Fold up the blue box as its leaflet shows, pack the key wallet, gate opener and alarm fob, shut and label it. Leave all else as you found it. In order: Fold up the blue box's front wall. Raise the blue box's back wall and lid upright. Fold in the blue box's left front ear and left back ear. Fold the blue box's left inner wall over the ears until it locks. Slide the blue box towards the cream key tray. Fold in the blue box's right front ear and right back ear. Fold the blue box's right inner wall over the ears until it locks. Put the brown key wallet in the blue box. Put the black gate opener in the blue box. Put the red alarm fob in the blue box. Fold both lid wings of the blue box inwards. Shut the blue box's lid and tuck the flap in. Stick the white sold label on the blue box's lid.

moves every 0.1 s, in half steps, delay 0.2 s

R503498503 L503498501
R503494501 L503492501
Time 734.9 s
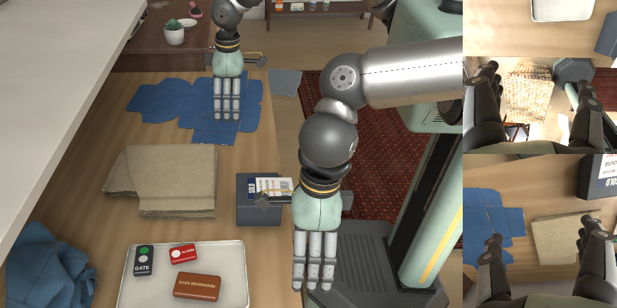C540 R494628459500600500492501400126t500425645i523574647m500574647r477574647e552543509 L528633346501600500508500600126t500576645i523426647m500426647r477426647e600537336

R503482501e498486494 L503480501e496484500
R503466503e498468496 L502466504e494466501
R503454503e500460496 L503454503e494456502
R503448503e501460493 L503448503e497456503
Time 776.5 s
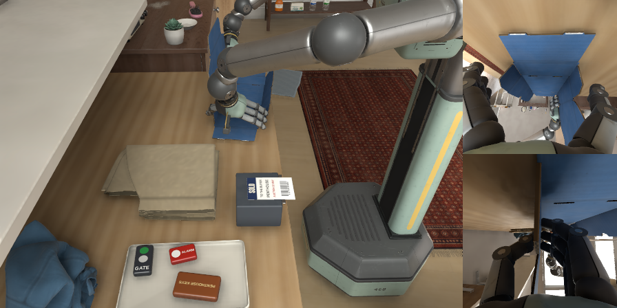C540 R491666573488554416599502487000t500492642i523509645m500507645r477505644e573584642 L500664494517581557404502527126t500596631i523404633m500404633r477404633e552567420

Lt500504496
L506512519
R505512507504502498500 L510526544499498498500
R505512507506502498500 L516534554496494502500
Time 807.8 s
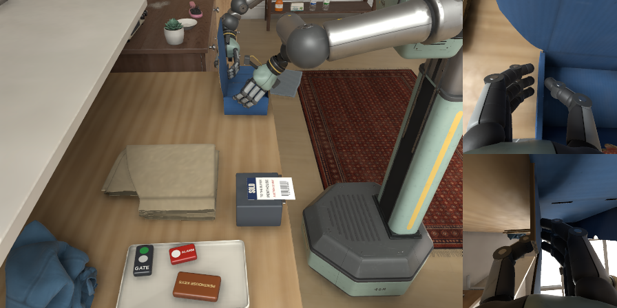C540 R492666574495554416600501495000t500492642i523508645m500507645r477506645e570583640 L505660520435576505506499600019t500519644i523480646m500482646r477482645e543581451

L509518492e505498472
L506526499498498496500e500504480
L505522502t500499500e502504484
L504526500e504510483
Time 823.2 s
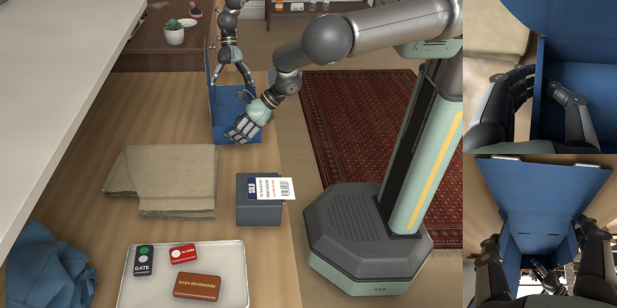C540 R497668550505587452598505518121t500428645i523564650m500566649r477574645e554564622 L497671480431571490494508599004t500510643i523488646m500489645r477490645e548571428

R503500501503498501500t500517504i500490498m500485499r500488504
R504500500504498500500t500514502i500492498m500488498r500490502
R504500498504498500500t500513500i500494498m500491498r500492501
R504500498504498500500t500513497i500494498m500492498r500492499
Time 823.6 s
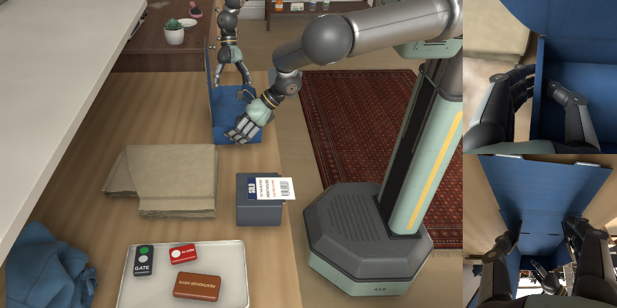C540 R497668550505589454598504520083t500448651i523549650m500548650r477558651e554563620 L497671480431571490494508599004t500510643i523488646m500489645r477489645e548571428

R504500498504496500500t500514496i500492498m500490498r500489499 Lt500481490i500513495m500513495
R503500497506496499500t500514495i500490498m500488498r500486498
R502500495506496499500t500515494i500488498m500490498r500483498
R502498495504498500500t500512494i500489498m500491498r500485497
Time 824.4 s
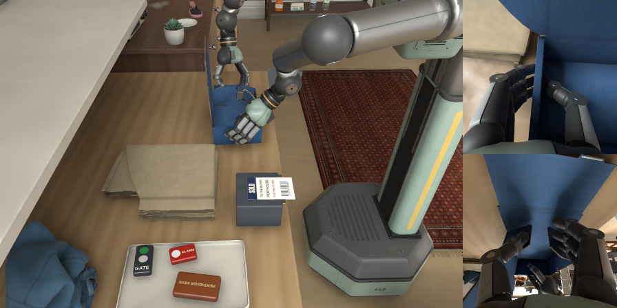C540 R497668548507592461597503524035t500473643i523526645m500526645r477534647e551560616 L497671479431571490494508599004t500510643i523488646m500489646r477489645e548571428

Rt500478502i500522501m500522501r500513501
Rt500480501r500513500
Rt500484500r500509500
Rt500488499r500506500
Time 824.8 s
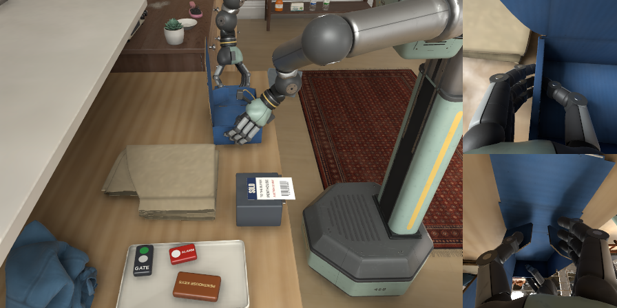C540 R497667547507593464597502526064t500459645i523540647m500541647r477542647e550559613 L497671479431571490494508599004t500510643i523488646m500489646r477489645e548571428

Rr500503500
Rr500501500
Rt500502500i500499500m500499500r500501500
R504502498t500512501i500496500m500496500r500496500
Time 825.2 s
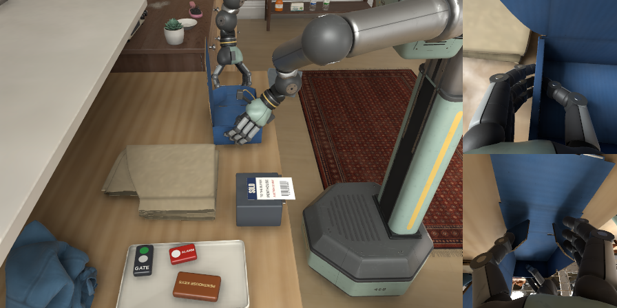C540 R497667547507593464597502526082t500446644i523545646m500545647r477550647e550559613 L497671479431571490494508599004t500510643i523488646m500489646r477489645e548571428

R505500491506498499500t500523500i500490500m500491500r500490500
R508498483513496501500t500531497i500486499m500486499r500484500e474506435
R508498479513496501500t500528496i500487499m500487499r500485500
R509498475513496501500t500524494i500485498m500485498r500482498
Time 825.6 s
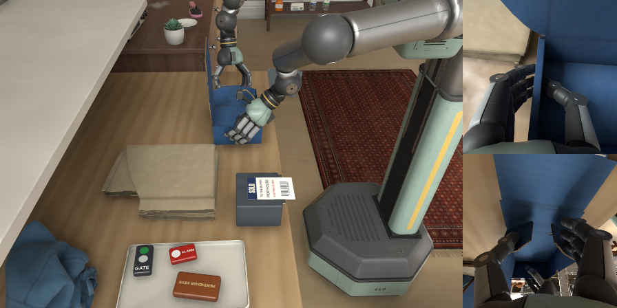C540 R497667546508594467596501527065t500458645i523540646m500540647r477547647e550559612 L497671479431571490494508599004t500510643i523488646m500489646r477489646e548571428

R506498467515498500500t500513497i500488499m500488499r500485498
R504498457515502500500t500505499i500492499m500492499r500490498
R503500451516504502500t500493502i500502501m500502501r500499500
R502500454514504503500t500490503r500500501
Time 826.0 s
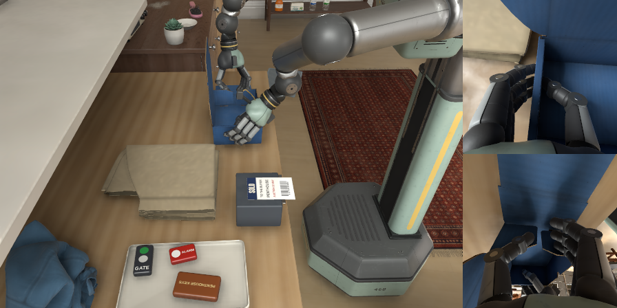C540 R498667539508597478596499529024t500482641i523524645m500524645r477529645e547557603 L497671479431571490494508599004t500510643i523488646m500489646r477489646e548571428

R504500468t500484504i500510502m500509502r500505502
R504502485503502501500t500490503i500504501m500503501r500500501
R504504498t500488503i500505501m500505501r500503501
R504504498i500502500m500502500
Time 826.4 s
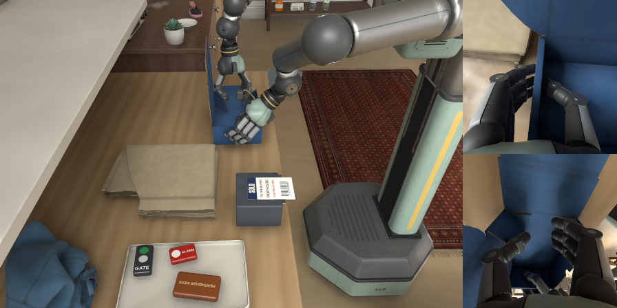C540 R498666530506599485596498526039t500473644i523529646m500529646r477530646e544556592 L497671479431571490494508599004t500510643i523488646m500489646r477489646e548571429

R503502497t500489501i500505500m500505500r500506500
R503502497500502500500t500494500i500502500m500502500r500503500
R504502498t500492499i500504500m500504500r500506500
R504502498503502501500t500495499
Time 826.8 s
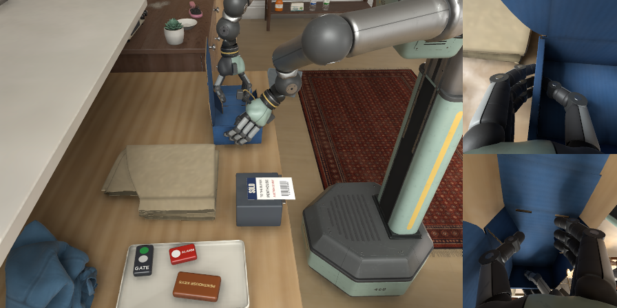C540 R498666529506599485597498525053t500462646i523533647m500533647r477534647e544557590 L497671479431571490494508599004t500510643i523488646m500489646r477489646e548571429

R505502496t500492499i500506500m500506500r500508500
Rt500495500i500504500m500504500
R504502498t500492499i500506500m500506500r500510499
R504502498500502500500t500490499i500508500m500508500r500512499
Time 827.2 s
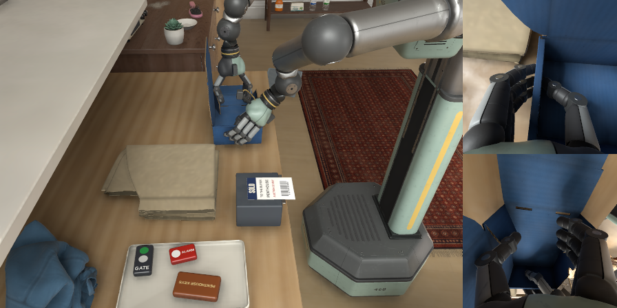C540 R498666528505599486597499525064t500456645i523538647m500537647r477539647e544557589 L497671479431571490494508599004t500510643i523488646m500489646r477489646e548571429

Rt500487499i500510500m500510500r500515499
R502502506500500500500t500493500i500503500m500504500r500508500
R502502514498498501500t500493500i500504500m500504500r500507500
R501502523497496499500t500497500i500501500m500501500r500503500
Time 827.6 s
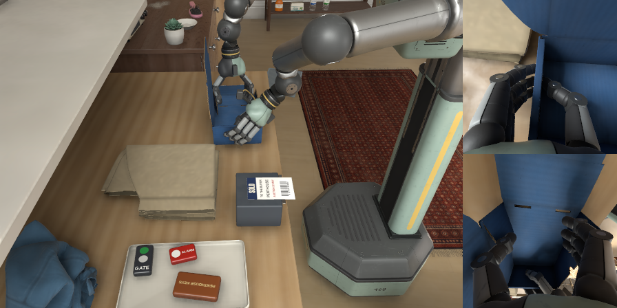C540 R498666527505599486597499524081t500447644i523546647m500546647r477551646e544557589 L497671479431571490494508599004t500510643i523488646m500489646r477489646e548571429

R501502528497494499500t500499500r500505500
R502502530497494499500t500510500i500496500m500497500r500497500 Lt500482491m500514494r500511495
R502502540497498497500t500521499i500491499m500491499r500490500
R504502555495500498500t500530497i500486499m500486499r500484500
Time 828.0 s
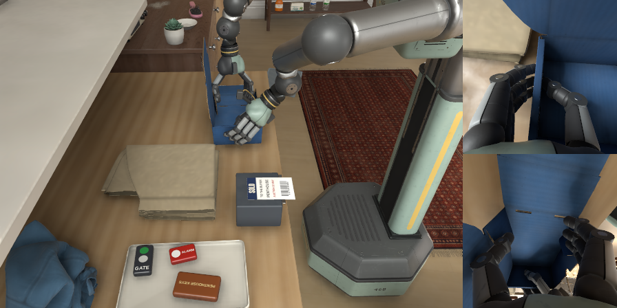C540 R497666532506599484596499528082t500447645i523546647m500546647r477554647e544556593 L497671479431571490494508599004t500510643i523488646m500489646r477489646e548571429

R510500570493506499500t500528496i500486499m500486499r500485500
R522494582492512497500t500496500i500501500m500501500r500495500
R536486585493520494500t500486502i500507501m500507501r500501500
R540486568495522493500
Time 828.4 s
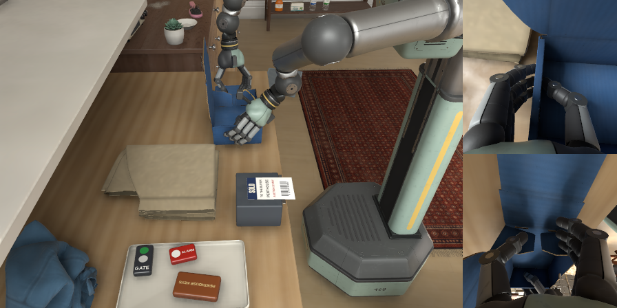C540 R499665545507598479597498524043t500473643i523533646m500533646r477538647e548556607 L497671479431571490494508599004t500510643i523488646m500489646r477489645e548571429

R522494532
R508500509
R503502501502500499500r500501500
R503502501
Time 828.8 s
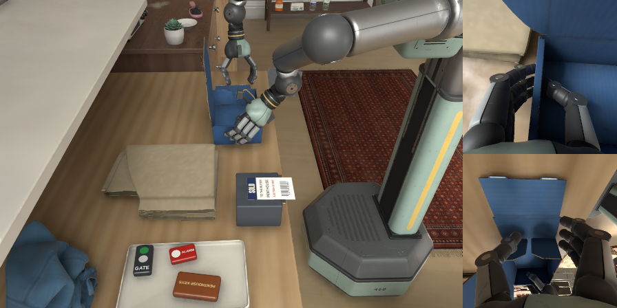C540 R504663554507597476599496514066t500458645i523541647m500541647r477541647e553555617 L497671479431571490494508599004t500510643i523488646m500489646r477489645e548571428

hold
L504498505500500500500
hold
R505500502
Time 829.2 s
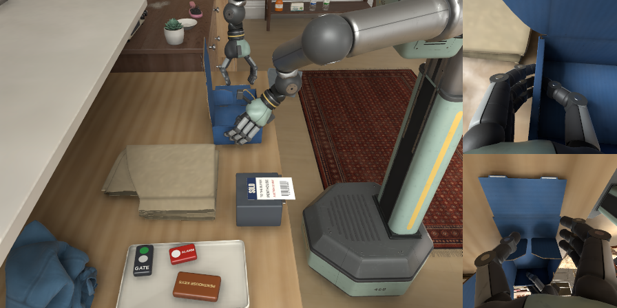C540 R504663554507597477599496514067t500457645i523541647m500541647r477541647e553555617 L497671479431571490494508599004t500510643i523488646m500489646r477489645e548571429

R505500502
hold
R506500515497502499500m500499500
R519496550489508494500 L505502502
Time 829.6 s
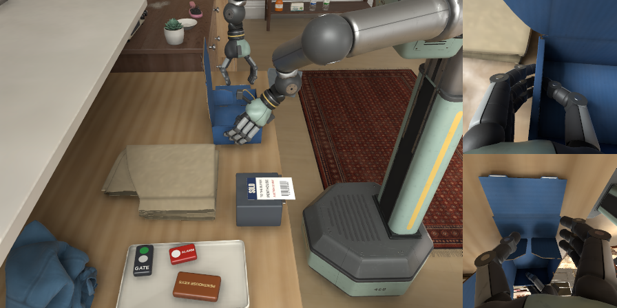C540 R504663554507597477599496514067t500457645i523541647m500542647r477541647e553555617 L497671479431571490494508600004t500510643i523488646m500489646r477489645e548570428

R527492584481512491500t500502500i500498500m500498500r500498500
R520496598472506490500t500504500 L506502504502498499500
R511500591466498491500t500500499i500499500m500500499r500499500 L504502505504500498500
R505504589466496491500t500503500i500497500m500497500r500497500 L503502501506500498500
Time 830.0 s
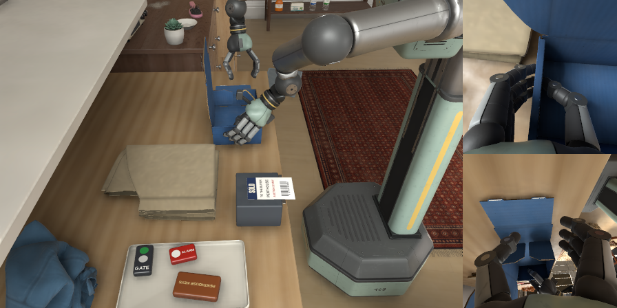C540 R507662565510594467599492509066t500457645i523541647m500541647r477541647e559556627 L497671479430571491494507600004t500510643i523488646m500489646r477489645e548570428

R504502575468498492500t500507500i500496500m500496500r500496500e501538506 L504502500504500500500
R504502544t500501500i500499500m500499500r500499500e489530489
R504502514496500500500t500502500i500499500m500499500r500499500
Rt500499500
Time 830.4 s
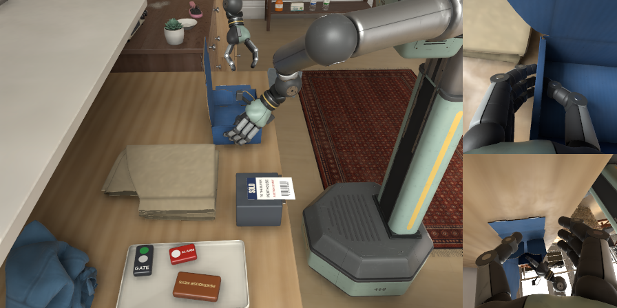C540 R508662582517582446599489513059t500462645i523538647m500538647r477538647e567562638 L496671479430571493494504600004t500510643i523489646m500489646r477489645e549570425

Rr500499500
L505502502502498499500
L505502502506498499500
R504510500497500499500 L504502500511500500500
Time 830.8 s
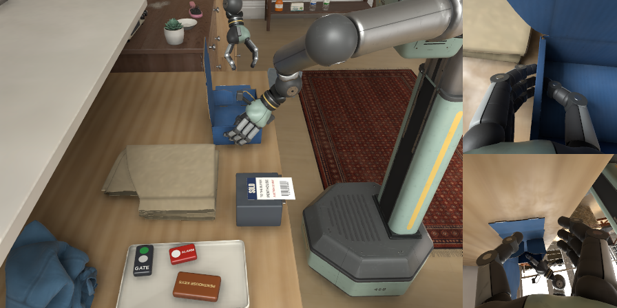C540 R508661582516582445599489513059t500462645i523538647m500538647r477538647e568564639 L497671479430572493494504600004t500510643i523489646m500489646r477489645e549570425

R514534496491502499500 L504502498513500499500e521502456
R519552490487504499500 L503502497513500499500
R517552480487504499500 L504502498513500501500e525512452
R512534467489504500500 L504502498512500502500
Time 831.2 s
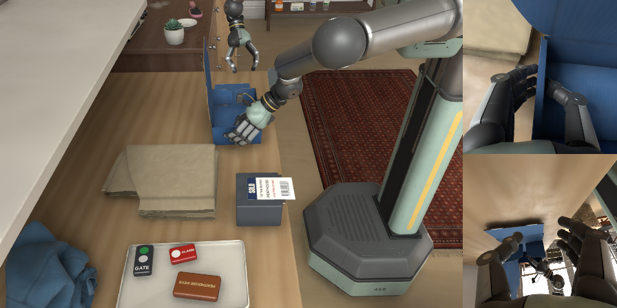C540 R510666581517580442599489513059t500462645i523538647m500538647r477537647e568566639 L497671478431572499494496600004t500511643i523490646m500489646r477489646e552569420

R509516455496502502500 L504502498506500499500
R506496452503500507500 L503502503
R503474466512498517500
R503460481515496526500
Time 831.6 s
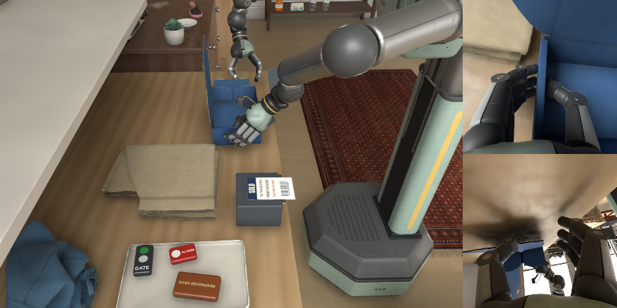C540 R511672572515576437599490512059t500462645i523538647m500538647r477537647e568573639 L497671478430572503494490599004t500511643i523490645m500489646r477489645e555570414

R504460485517490530500 Li500509496m500513494r500514494
R503468486519486529500
R499472483519484529500
R497474484518482527500
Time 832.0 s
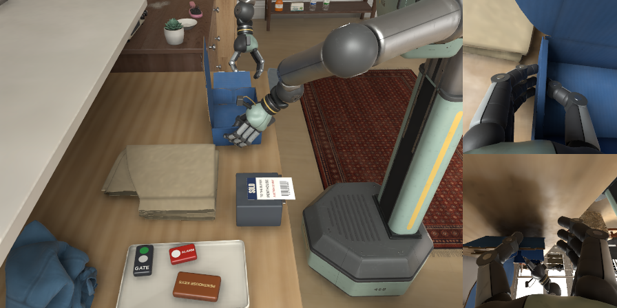C540 R511664568502585447598508516059t500462645i523538647m500538647r477537647e572568643 L497671477430572503494490599004t500511644i523490645m500489646r477488646e555570414

R497476484520480526500 L503502507497498499500
R498476481520478526500e460468458 L504502509493498499500
R498480481521478524500t500499500 L505502511491500499500e494510516
R496482480521478524500 L505502511491500499500e494514511
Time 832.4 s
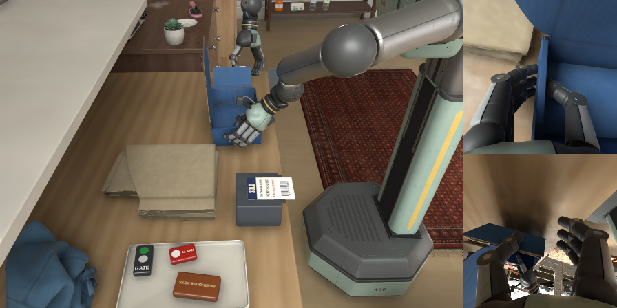C540 R510658563489591460591526533059t500462645i523538647m500538647r477537647e571560642 L497671478431572501494493600004t500511643i523490645m500489646r477488646e554570416

R495484478521478524500 L504502509491500499500
R494484476521478524500 L505502511489500500500
R494488476520478522500 L505502511488498498500
R493490475520480522500 L505502511490498498500
